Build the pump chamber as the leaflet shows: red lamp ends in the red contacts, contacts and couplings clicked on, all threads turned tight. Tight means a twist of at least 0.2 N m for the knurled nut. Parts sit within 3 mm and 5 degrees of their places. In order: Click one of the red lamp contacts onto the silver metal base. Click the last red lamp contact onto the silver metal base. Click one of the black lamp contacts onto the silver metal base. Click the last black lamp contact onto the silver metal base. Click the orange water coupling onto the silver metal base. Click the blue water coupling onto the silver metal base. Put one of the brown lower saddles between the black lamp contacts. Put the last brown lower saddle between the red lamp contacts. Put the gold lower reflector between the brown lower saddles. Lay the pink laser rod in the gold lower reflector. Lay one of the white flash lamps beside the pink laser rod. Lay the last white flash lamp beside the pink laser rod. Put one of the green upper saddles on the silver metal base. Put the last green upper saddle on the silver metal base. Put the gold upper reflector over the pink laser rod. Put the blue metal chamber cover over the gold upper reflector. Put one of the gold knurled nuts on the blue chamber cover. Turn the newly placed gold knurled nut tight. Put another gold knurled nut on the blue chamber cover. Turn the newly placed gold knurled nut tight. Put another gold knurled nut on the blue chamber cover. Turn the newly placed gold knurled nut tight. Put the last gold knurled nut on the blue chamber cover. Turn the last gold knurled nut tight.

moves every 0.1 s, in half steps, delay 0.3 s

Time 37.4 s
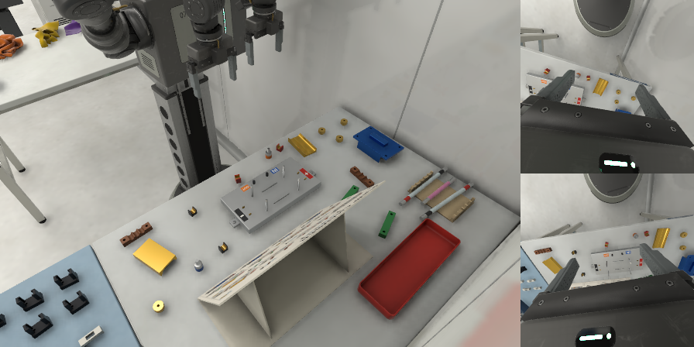C547 R465627447500600500573500568110e417547408 L498632499500600500573500568110e551545528

hold
R500502496500506500500e496496502
R500508487500514500500e488490504
R498516474500530500500e479484507
R498526461500546500500e477494499
R498532449500560500500e480514483
R496536441500566500500e483528473
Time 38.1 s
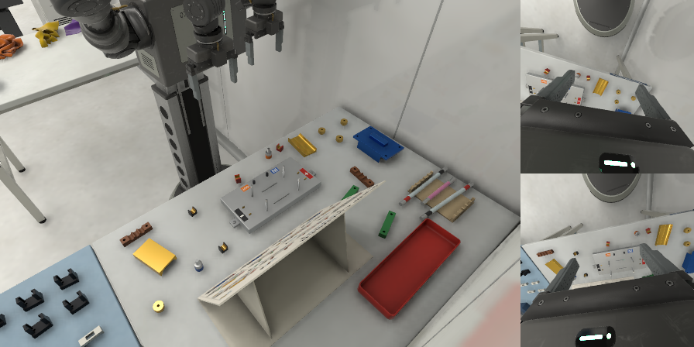C547 R464628445500600500580500559110e415545408 L498632499500600500573500568110e551545528

R497538438500568500500e484534470
R497540438500568500500e485536472
R497538443499566498500e486530478
R497534447497562499500e486512489
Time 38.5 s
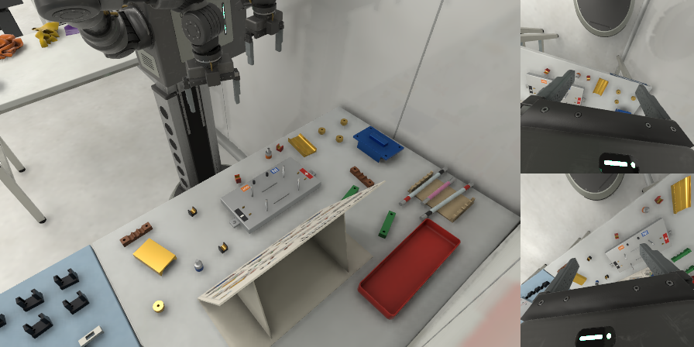C547 R464636433500600501599500516110e411550404 L498632499500600500573500568110e551545528

R498526456498550501500e490506494
R498518470500536500500e493508495
R501510484499522498500e495508494
R501504493
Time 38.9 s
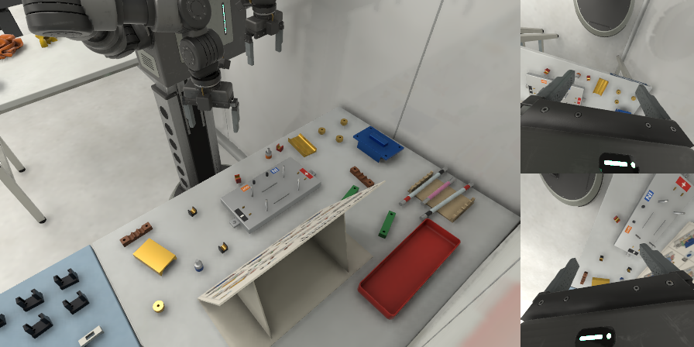C547 R463643421500600500596501472110e408554401 L498632499500600500573500568110e551545528

hold
hold
hold
hold
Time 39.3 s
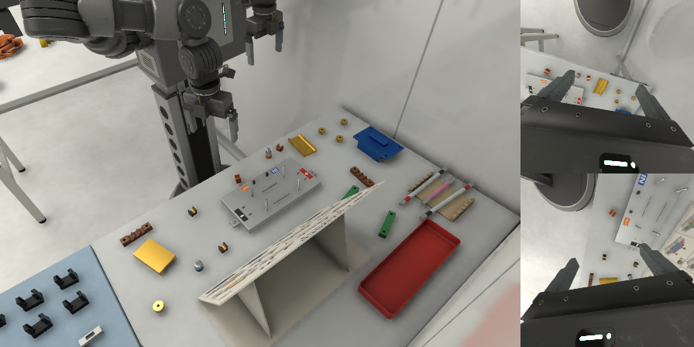C547 R463645419500600500593500462110e408556400 L498632499500600500573500568110e551545528

R498498501 L500498500
R498490501e501490502 L500490500e500490500
R500478500e503476501 L500478500e500478500
R501464502e503464501 L498464501e500464500
R501452502e498456501 L499452503e500456504
R500448500e498454501 L501448502e498452505
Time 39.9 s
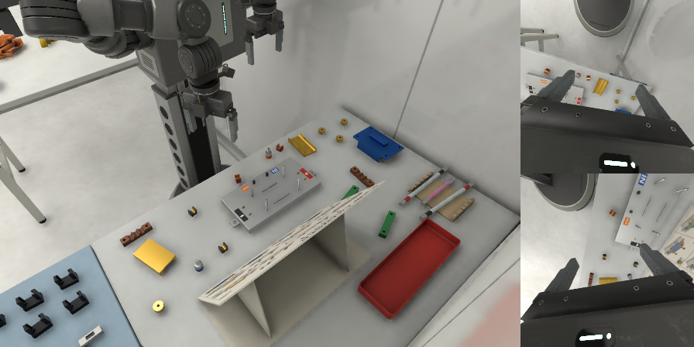C547 R463643419500600500593500463110e408553400 L498631499500600500573500568110e551543529

R498452501e498454501 L500452500e499454503
R500454500e501454502 L499454498e498456501
R500458500e500458500 L500458500e500458500
R500460500e502460499 L500460500e499460498
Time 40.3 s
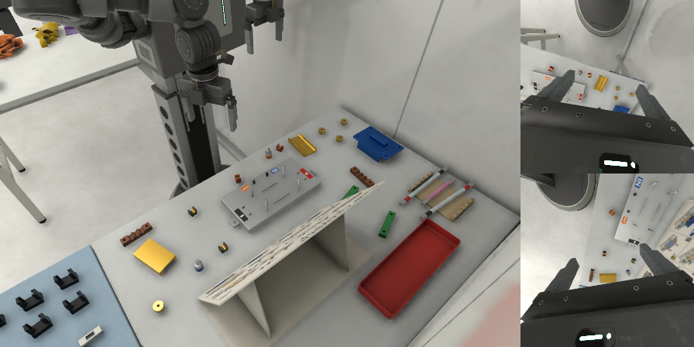C547 R463633419500600500593500463110e407543400 L498621499500600500573500568110e551533530

R500460500e502460499 L500460500e499460498
R500458500e502460499 L500458500e500458500
R500458500e502458499 L500458500e500458500
R500462500e502460499 L498462501e501460497
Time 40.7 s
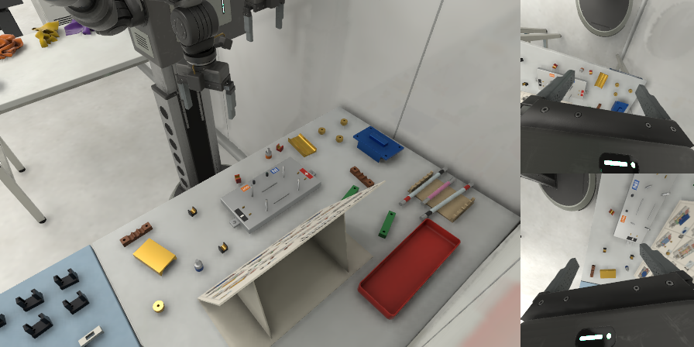C547 R463624419500600500593500463110e407534400 L498611499500600500573500568110e551524529

R500474500e505466497 L498474501e502468490
R500488500 L500488500
hold
hold
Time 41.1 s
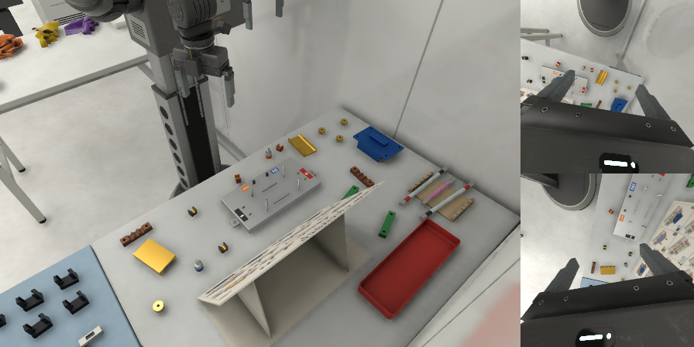C547 R463615419500600500593500463110e408526400 L498603499500600500573500568110e551516529

R500496500
hold
hold
B509500496
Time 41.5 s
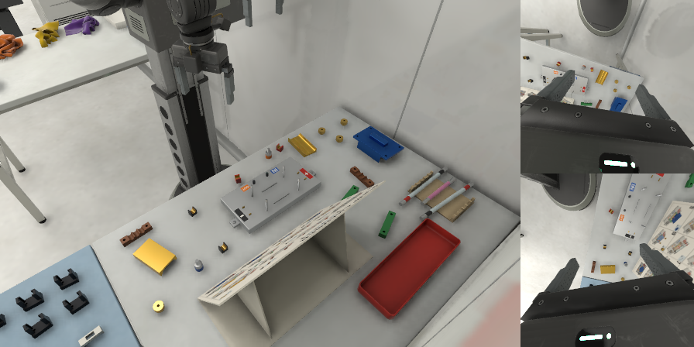C547 R463615419500600500593500463110e408525400 L498603499500600500573500568110e551516528

B523500489
B535499483
B538499482
B531500487
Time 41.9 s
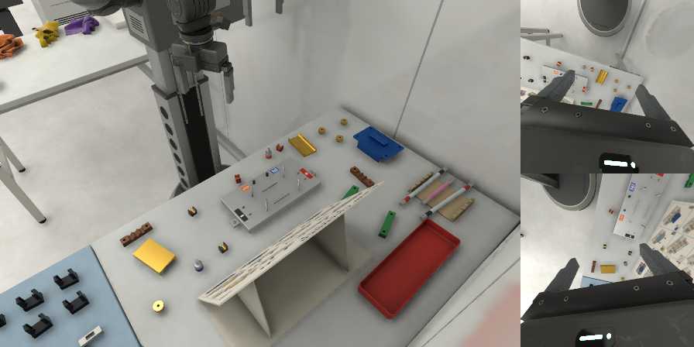C547 R463614418501600499592499462110e409525397 L499602498500600499573500568110e554515523

B516500493
B503500488
B499500474
R479490524 B499500457
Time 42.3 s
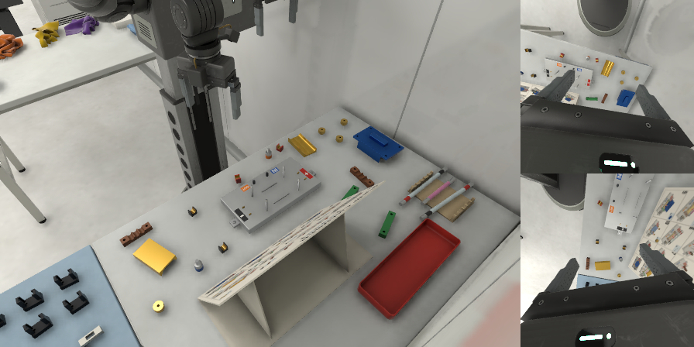C547 R470616402500600501591501458110e411525388 L509603480499600501576500564110e562516509

L486496507 B499500448
B500500448
B500500457
B501500474
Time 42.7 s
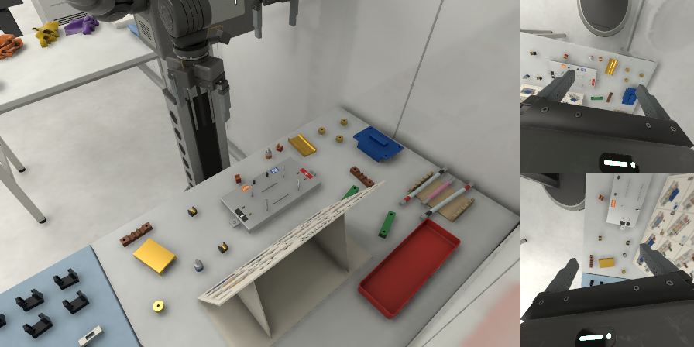C547 R456613405501600499586499450110e395525393 L502602479500600499582500557110e559515495

hold
R501492515 L500496518
R499494512
hold
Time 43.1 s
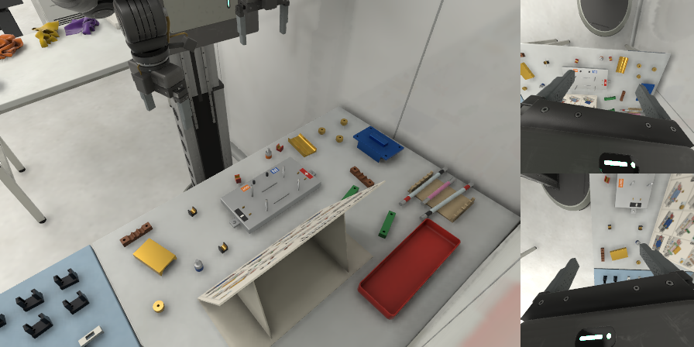C547 R443616400500600501580500440110e384525397 L498603468500600501588500548110e556516484

hold
L502502490
hold
hold
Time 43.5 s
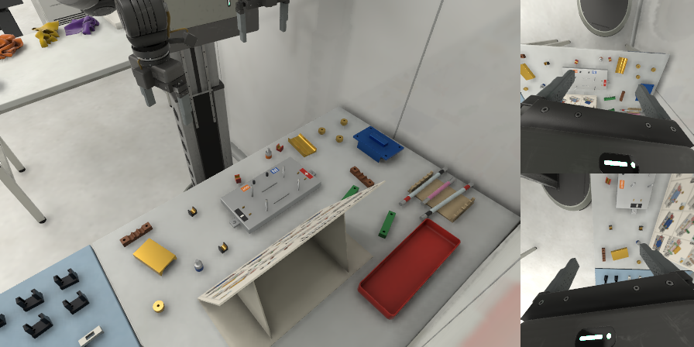C547 R444614402500600500580499441110e385525397 L497602471500600500588500548110e556515485

hold
hold
L497508495500492500460
L495520487500480500460
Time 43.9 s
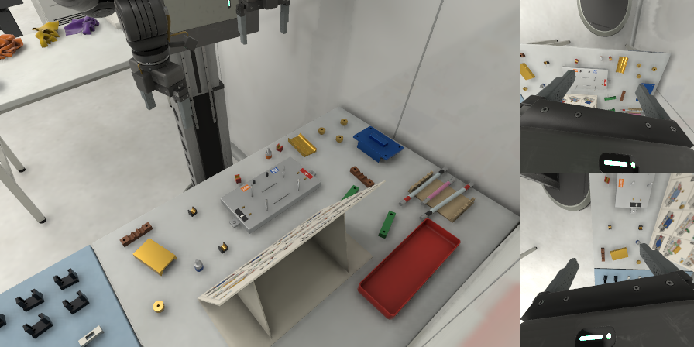C547 R444615401500600500580500441110e385525397 L498602470500600500588500548110e556516485

L491538478500462500460
L486554473500446500460
L483562471500438500460
L482564469500436500460
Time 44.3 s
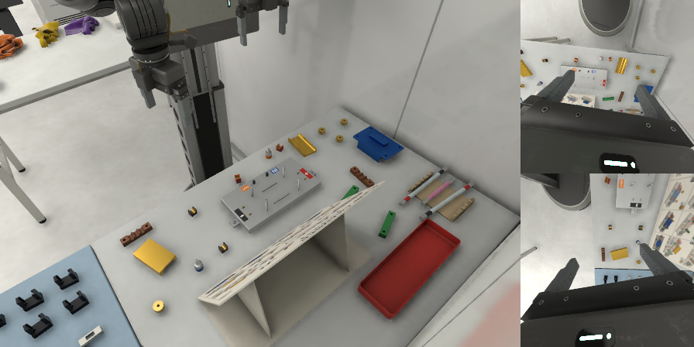C547 R444615401500600500580500441110e385525397 L497605468500600500582500557099e555518481

L482566466500436500471e472544451
L482566466498434501500
L483564468497434499500
L483566468497434499500
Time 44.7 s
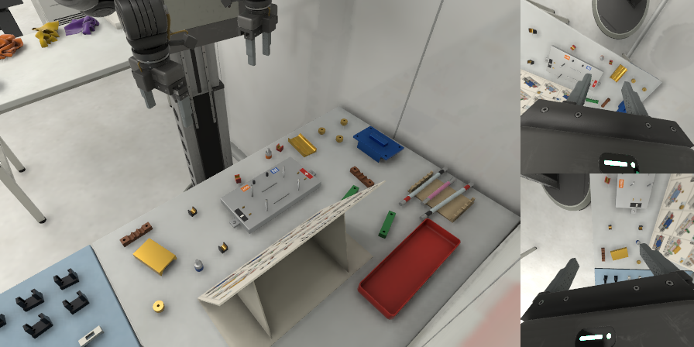C547 R444615401500600500580500441110e385525397 L493619462500600501549499587041e549528469

L483566468500434500500
L481568467500432500500
L481568467498432501500
L482566466498434501500
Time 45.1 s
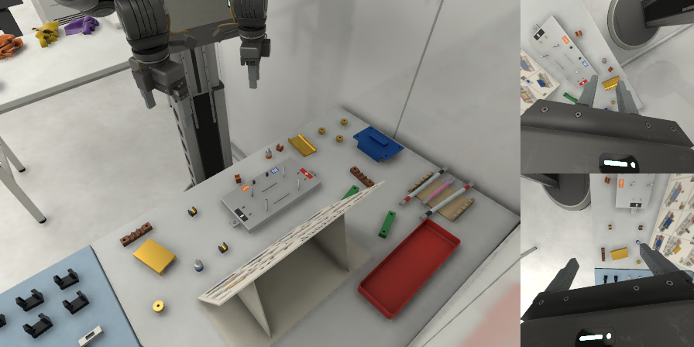C547 R444615401500600500580500441110e385525397 L490633455500600500502500600034e544540460

L483564468498434501500
L483564468499434498500e475554477
L481566467499432498500e471554479
L480568465498432501500
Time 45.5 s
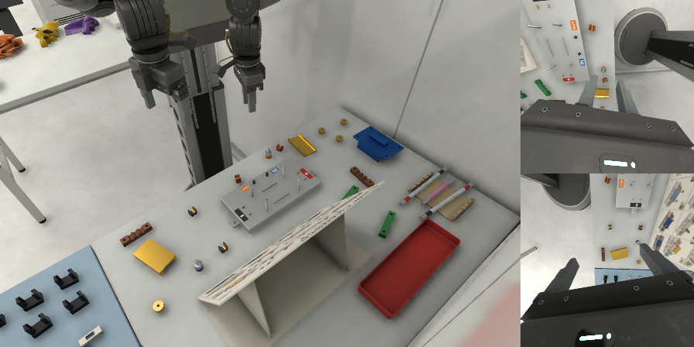C547 R444615401500600500580500441110e385525397 L486648447500600501453499588034e540554454

L481568467498434501500
L483566468500434500500
L483564468499434498500
L483564468497434499500
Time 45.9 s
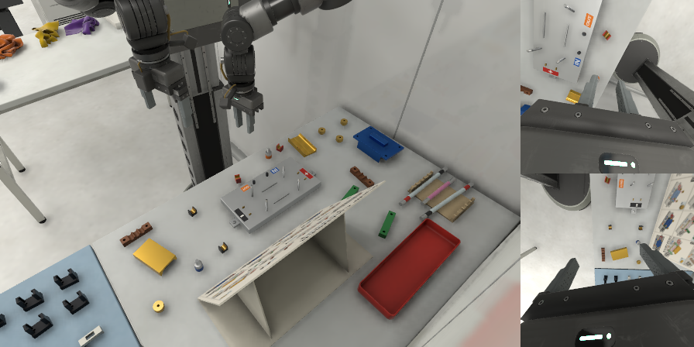C547 R444615401500600500580500441110e385525397 L482662440500600501416500554034e534568450

L482566466498434501500
L482566469498436501500
L485562472498446501500
L489556479498458501500
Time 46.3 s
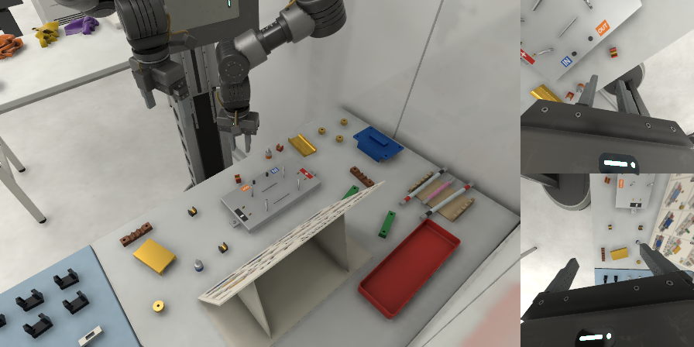C547 R444615401500600500580500441110e385525397 L478677433500600500400500508034e529581448

L494542488500474500500
L497526495
L497510499497498499500
hold
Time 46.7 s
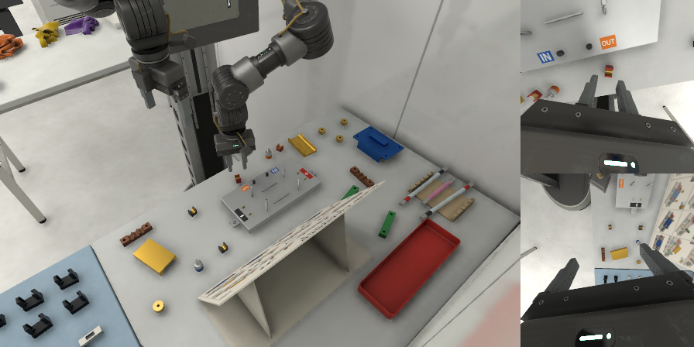C547 R444615401500600500580500441110e385525397 L475690428500600500404500471034e524593449

L499500503500500500500
hold
hold
L502506499
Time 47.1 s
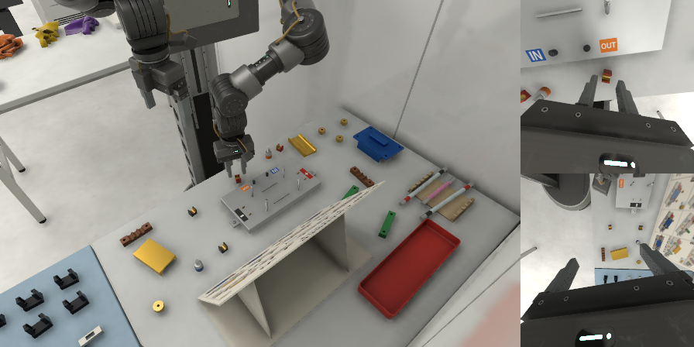C547 R444615401500600500580500441110e385525397 L475692428500600500405500469034e524594449

L503516496
L503526496
L502532499
L503526501
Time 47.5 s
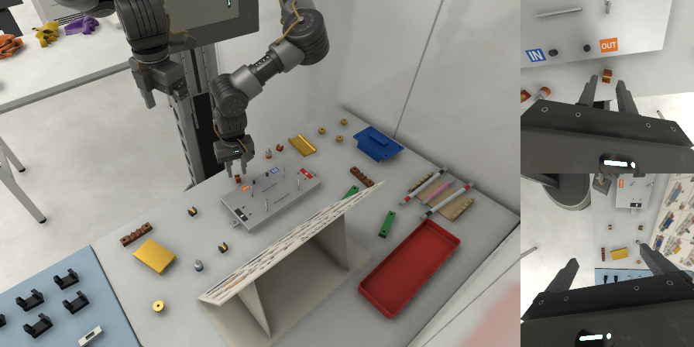C547 R444615401500600500580500441110e385525397 L475693427500600500405500469034e523595449

L500516500498500501466
L500506500
L501504502
hold
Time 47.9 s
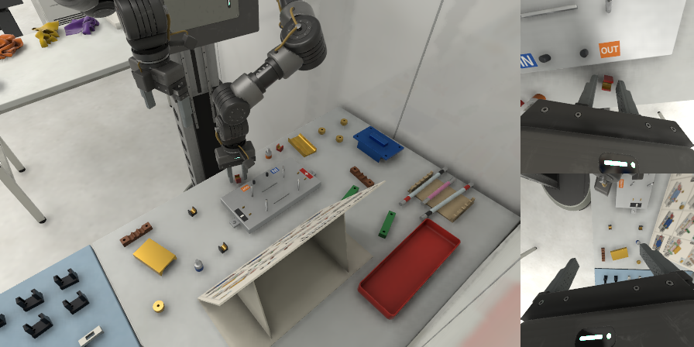C547 R444615401500600500580500441110e385525397 L476699427500600500405500469034e523598450

hold
hold
hold
L501490502
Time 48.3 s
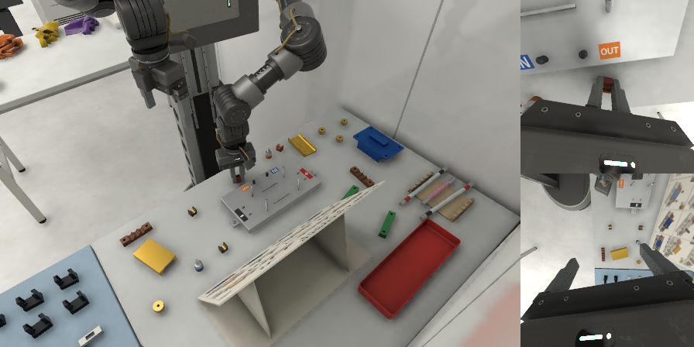C547 R444615401500600500580500441110e385525397 L476699427500600499405500469016e523599450

L503476501
L508452498502498499500
L514432497502494499500e521446493
L529420496500490500500
L545418495500486500500
L563438492502484499500
